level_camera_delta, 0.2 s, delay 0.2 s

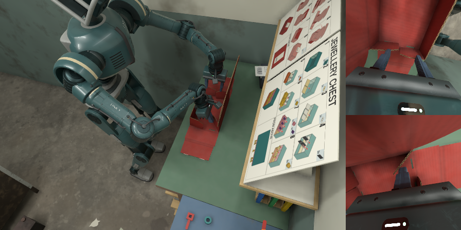R 82 993 679, 30 95 -11, -35 0 -94, 0. L 112 961 861, -3 100 1, -94 -3 35, 66. Base. Camera 1041, -9 81 59, 99 11 0

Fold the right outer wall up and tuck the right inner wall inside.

R470496448507500518501 L496517503502501502501 B500500500
